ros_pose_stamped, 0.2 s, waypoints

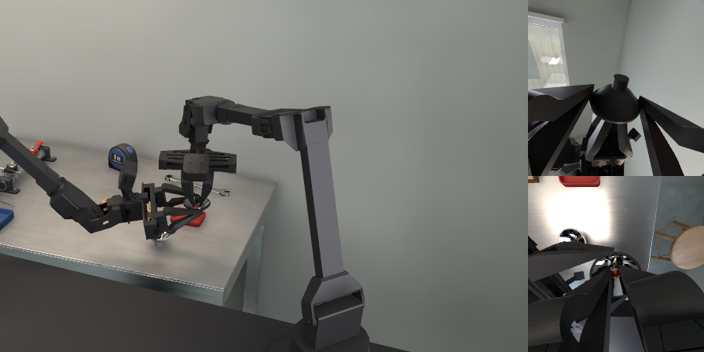R 363 -128 131, 1 -2 -100, 30 -95 2, 10. L 362 -125 128, 40 -90 17, 90 42 9, 54. Camera -973 -595 891, 87 22 -44, 28 -96 8
right_pose: {position: {x: 0.3628, y: -0.1285, z: 0.1314}, orientation: {x: 0.988, y: 0.153, z: 0.003, w: 0.008}}
right_gripper: {position: 0.0097}
left_pose: {position: {x: 0.3615, y: -0.1251, z: 0.1276}, orientation: {x: 0.373, y: 0.524, z: -0.387, w: 0.661}}
left_gripper: {position: 0.0535}

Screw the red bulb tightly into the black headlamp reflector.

right_pose: {position: {x: 0.3628, y: -0.1283, z: 0.1314}, orientation: {x: 0.998, y: -0.057, z: 0.004, w: 0.007}}
right_gripper: {position: 0.0048}
left_pose: {position: {x: 0.3616, y: -0.1251, z: 0.1275}, orientation: {x: 0.371, y: 0.524, z: -0.387, w: 0.662}}
left_gripper: {position: 0.0435}
